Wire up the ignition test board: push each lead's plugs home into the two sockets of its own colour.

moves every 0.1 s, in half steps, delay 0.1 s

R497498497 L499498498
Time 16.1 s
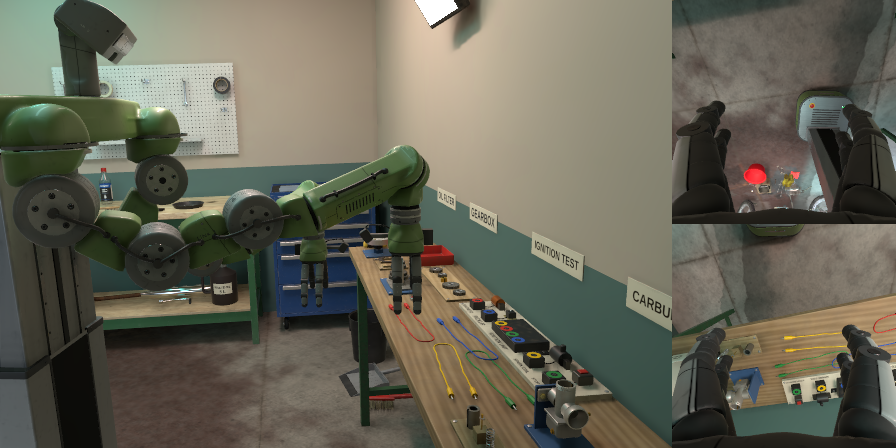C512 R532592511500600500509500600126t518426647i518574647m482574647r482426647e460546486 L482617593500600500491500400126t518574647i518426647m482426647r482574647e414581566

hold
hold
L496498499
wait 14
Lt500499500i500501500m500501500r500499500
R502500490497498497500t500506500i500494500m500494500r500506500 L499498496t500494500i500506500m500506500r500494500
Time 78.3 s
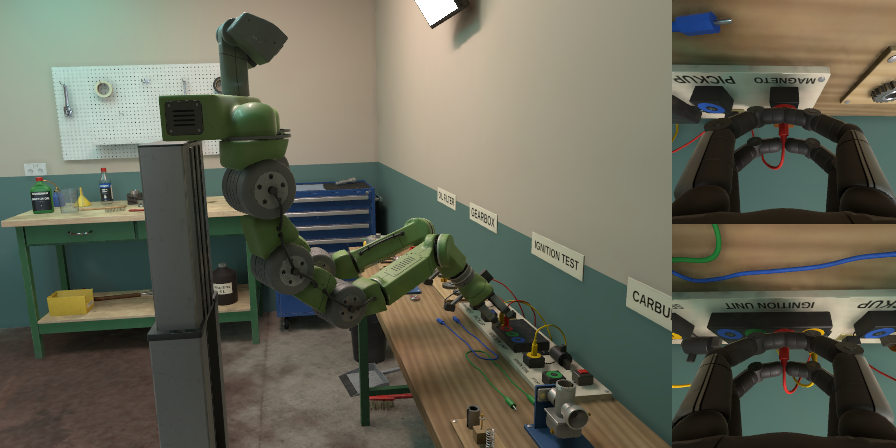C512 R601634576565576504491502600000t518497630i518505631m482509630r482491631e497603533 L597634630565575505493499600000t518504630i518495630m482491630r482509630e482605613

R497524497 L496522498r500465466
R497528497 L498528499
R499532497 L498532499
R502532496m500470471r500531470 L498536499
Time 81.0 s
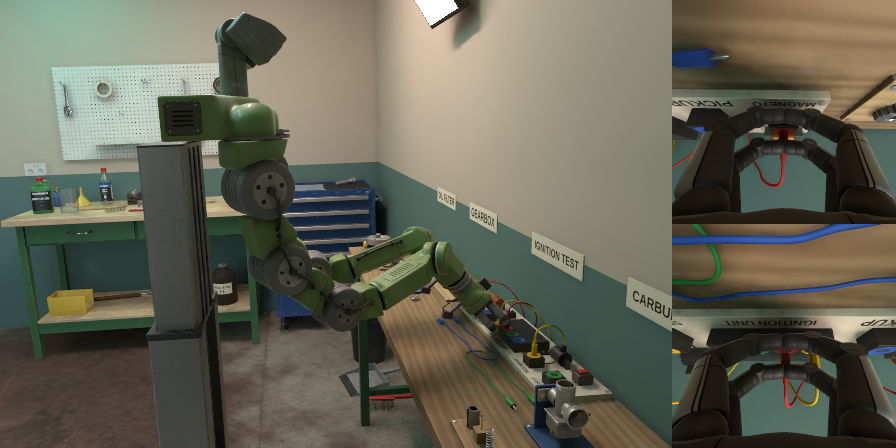C512 R600637576565576504491503600000t518492628i518506628m482507627r482493627e497604532 L595638630565576505493499600000t518504630i518495630m482494627r482505627e481606613

R507488499t500505498i500494497m500496498r500505498 L509486500t500489489i500520483m500515489r500484489
R503496499t500506498i500493497m500495498r500505498 L509486500t500493492i500514488m500510493r500490493
Rt500506498i500492497m500493497r500507497 Lt500497496i500507494m500504498r500496497
Rt500506499i500492498m500492497r500508497 Lt500501499i500500498m500498501r500502501
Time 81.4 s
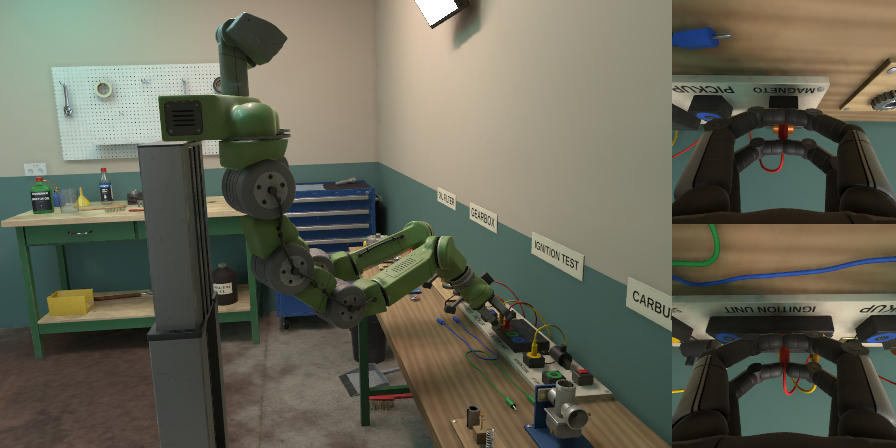C512 R601635576565576504491503600000t518494628i518505628m482509628r482491629e497603533 L597635630565576505493499600000t518506629i518496629m482494627r482505627e482605613

Rt500507498i500491497m500491496r500509496 Lt500496497i500507496m500503499r500497498
Rt500507497i500489495m500490495r500510495 Lt500485489i500521483m500517488r500483487
Rt500507496 Lt500477480i500531469m500528475r500472474
Rt500503498i500494497m500494497r500506497 Lt500476479i500532467m500529473r500471472
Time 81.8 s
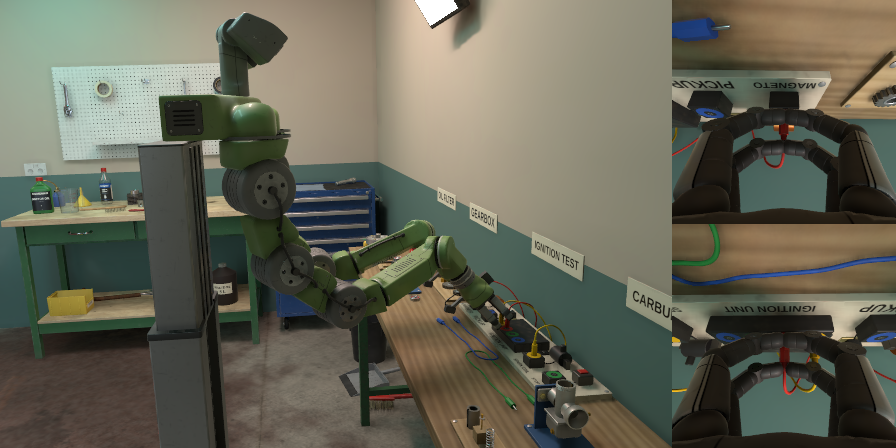C512 R601635576565576504491502600000t518494630i518505629m482509629r482491630e497603533 L597635630565576505493499600000t518505628i518495628m482494626r482505627e482605613

Rt500495500i500504500m500501500r500499500 Lt500477480i500533467m500529474r500471473
Rt500491501i500510501m500506502r500494501 Lt500477480
Rm500507502 Li500534466
Rm500507502 L501498498t500477479r500470473
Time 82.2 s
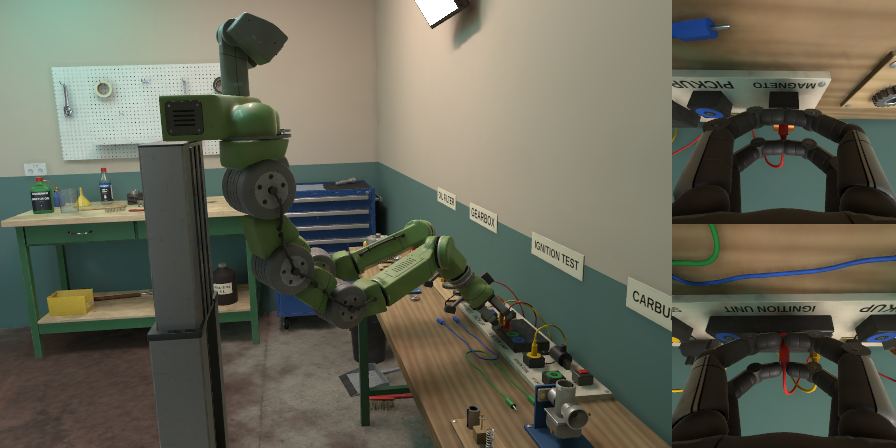C512 R602635576565576504491502600010t518487631i518512630m482511630r482487630e497603533 L597635630565576505493499600000t518504629i518495629m482495627r482505627e482605613

Ri500502500 Li500535466
Rm500506502 Lm500529473
Lt500476478i500535465m500530473r500470472
hold
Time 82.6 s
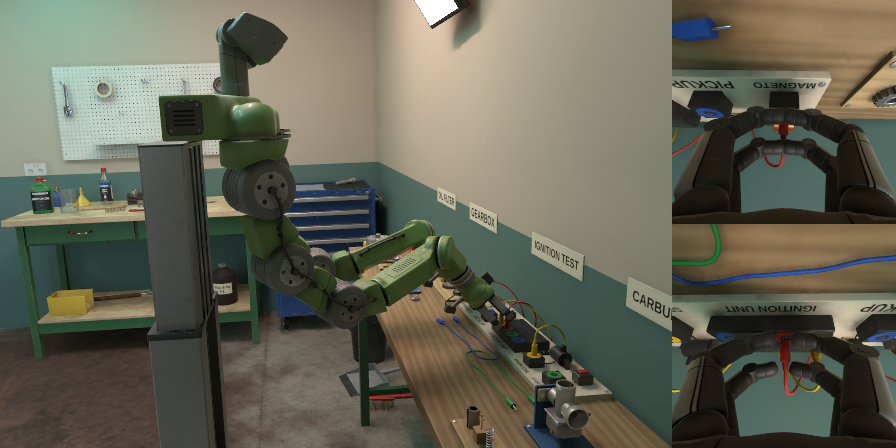C512 R602635576565576504491502600013t518485631i518514630m482514630r482485631e497603533 L597635630565576505493499600000t518504630i518495630m482495627r482505627e482605613

Rm500505502
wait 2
R499498502m500505502
R501498503502502501500
R502498505504502502500
hold
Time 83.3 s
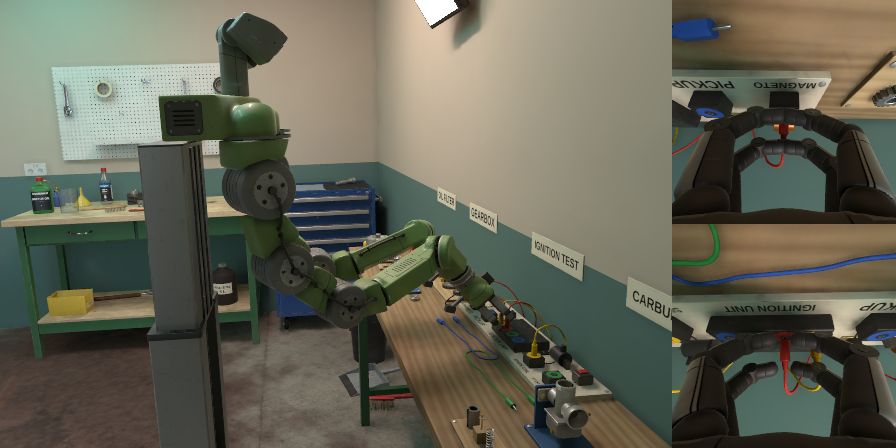C512 R602635576564576504492501600013t518485631i518514630m482514631r482485631e498603533 L597635630565576505493499600000t518504630i518495630m482495627r482505627e482605613

R501498503502500501500
hold
hold
Rt500503500i500498500m500500501r500503500 Lm500530472
Rt500505500i500495500m500496500r500505500
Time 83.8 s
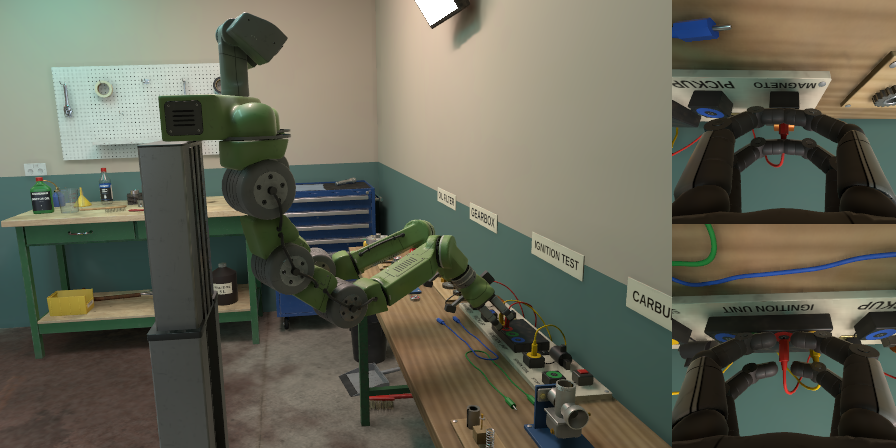C512 R602635576564577505492500600013t518485631i518514630m482514631r482485631e498603533 L597635630565576505493499600000t518504630i518495630m482495627r482505628e482605613

Rt500505500m500496500r500505500
Rt500504500i500495500m500495500r500505500
Rt500504500i500495500m500495500r500505500
Rt500504500i500495500m500495500r500501500 Lr500470471
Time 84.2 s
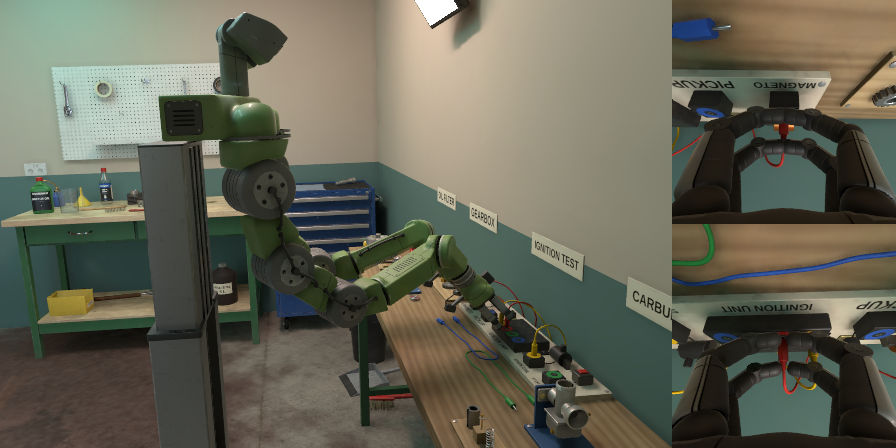C512 R602635577564577505492500600002t518491631i518509630m482510630r482490631e498602533 L597635630565576505493499600000t518504630i518495630m482495627r482505628e482605613

Rt500504500i500495500m500500499
Rt500504499i500495500m500500499r500500499
Rt500505499i500494499
Rt500506499i500494499
hold
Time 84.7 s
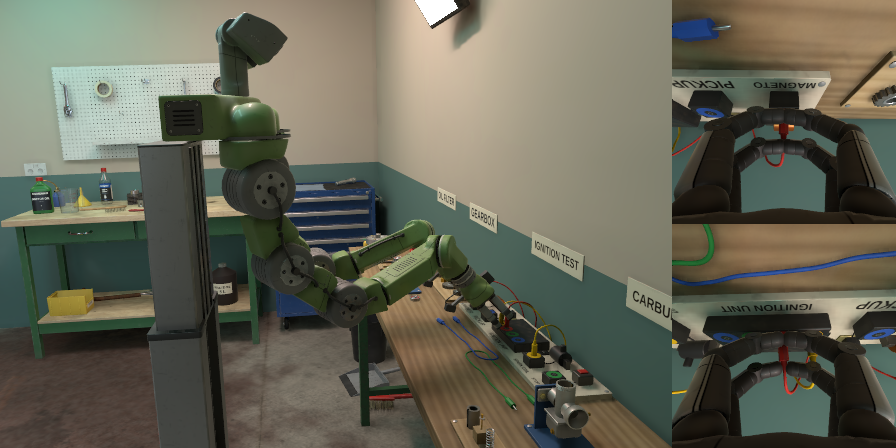C512 R602635577564576505492500600000t518495633i518507633m482509630r482490631e498602533 L597635630565576505493499600000t518504630i518495630m482495628r482505628e482605613

Rt500505496i500491494m500494497r500507497
Rt500505495
Ri500490493m500493497r500507496
Rt500506496i500490494m500492497r500508496
Rt500507496i500489494m500491496r500509496
Rt500507495i500488493m500491495r500510495
Rt500508495m500490495r500511494
Rt500508494i500487492m500489494r500511493
Rt500509494i500486491m500488493r500512493
Ri500485491r500513492
Rt500510493i500484490m500487492r500514491
Rm500486492r500515491
Rt500511492i500483489m500485491r500515490
Ri500482488m500484490r500516490
Rt500512491i500482487r500517489
hold
Rt500507494i500488491m500488493r500512492
Rt500498497i500499496m500498497r500502497
Rt500491499i500508499m500505500r500496499
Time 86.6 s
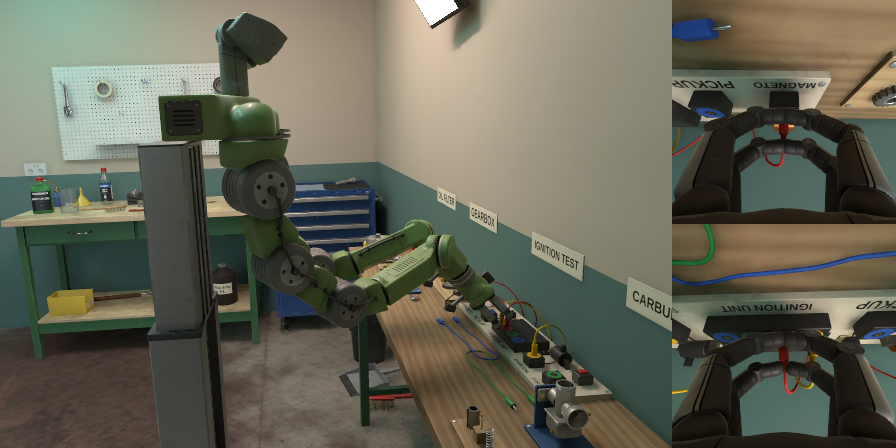C512 R602635577564576505492500600000t518494631i518505631m482509631r482491631e498602533 L597635630565576505493499600000t518504630i518495630m482495628r482505628e482605613

Ri500509500m500506500r500494500
Rt500494501m500507501
Rm500506501
Rr500499500
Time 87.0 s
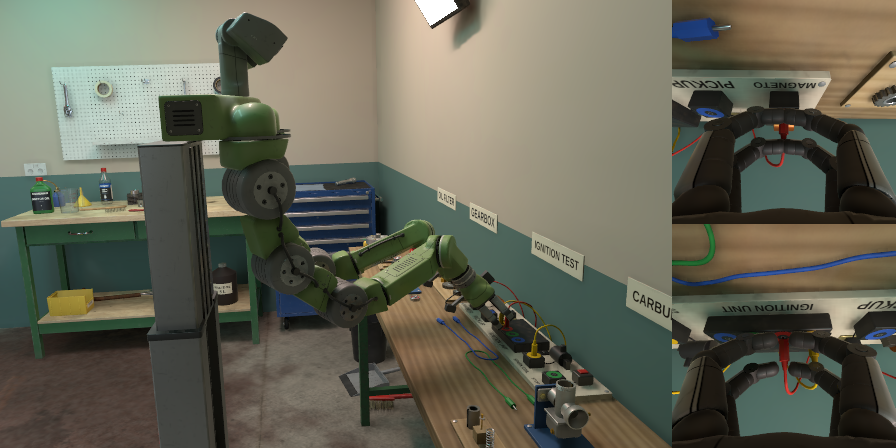C512 R602635576564577505492500600012t518486631i518514631m482513630r482485631e498603533 L597635630565576505493499600000t518504630i518495630m482495628r482505628e482605613

Rm500505502
Rm500505502
hold
R502498501m500505502
R504498502
Rm500505502
hold
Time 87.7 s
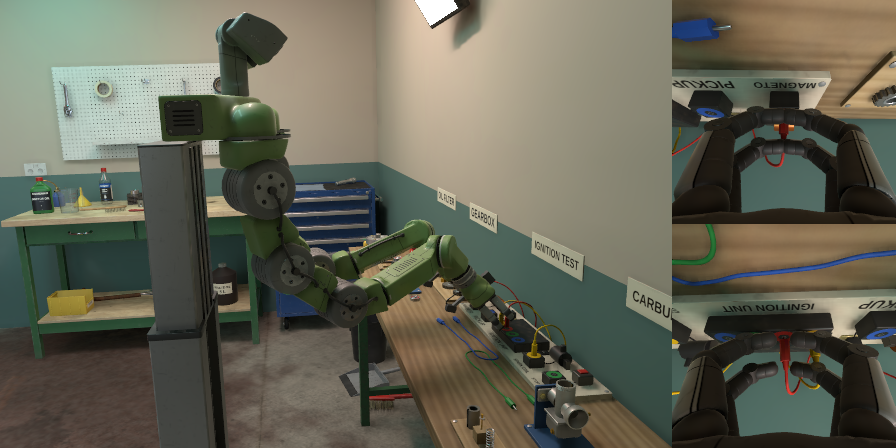C512 R602635576564577505492500600013t518486631i518514631m482514630r482485631e498602533 L597635630565576505493499600000t518504630i518495630m482495628r482505628e482605613

hold
Rt500505500i500495500m500497501r500505500
Rm500496501
Rt500505500i500495500r500505500
Rt500504500i500495500m500495500r500505500
Rt500504500i500495500m500495500r500505500
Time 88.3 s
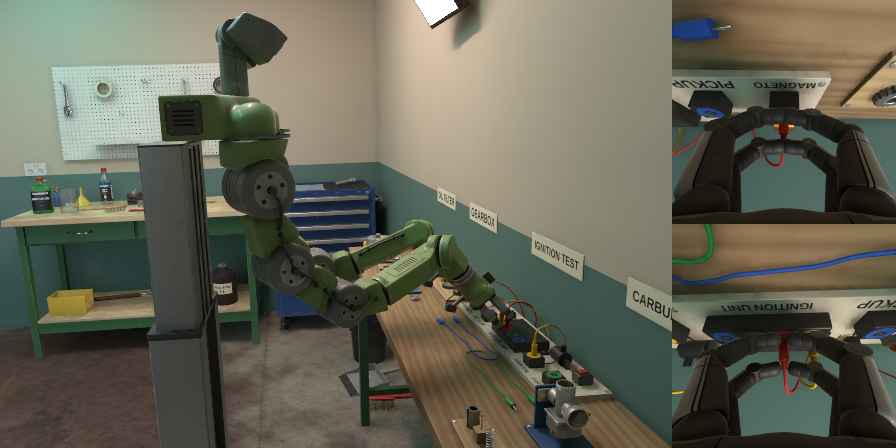C512 R602635577564576505492500600003t518491631i518509631m482511631r482490631e498602533 L597635630565576505493499600000t518504630i518495630m482495628r482505628e482605613

Rt500504500i500495500m500495500r500500499
Rt500504499i500494499m500500499r500500499
Rt500505499i500494499
Rt500505499m500501499
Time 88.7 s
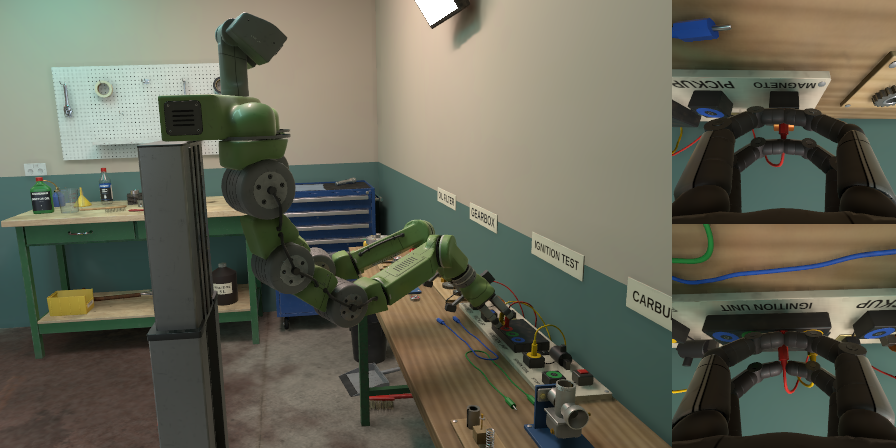C512 R602635577564576505492500600000t518494632i518506632m482509631r482490631e498602533 L597635630565576505493499600000t518504630i518495630m482495628r482505628e482605613

Rt500506499i500494498
Rt500504496i500492495m500495498r500505497
Rt500512489i500479484m500483489r500518488
Rt500521481i500468470m500471477r500529476
Rt500526475i500463459m500465465r500535465
